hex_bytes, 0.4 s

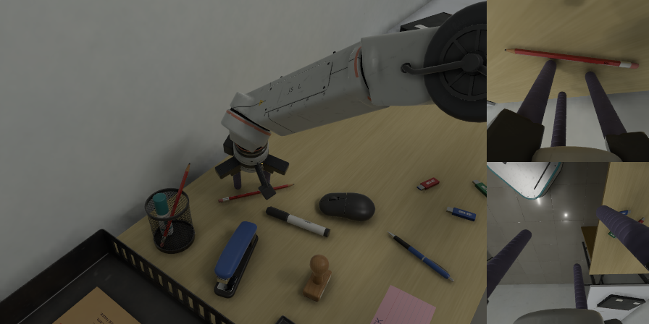R 569 376 417, 0 100 0, -100 0 -8, 116. L -9 594 696, -2 90 43, -85 21 -49, 56. Camera 614, -3 62 78, 100 5 0

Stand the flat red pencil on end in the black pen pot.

7F87FA80080080080300090B89777680180180283D
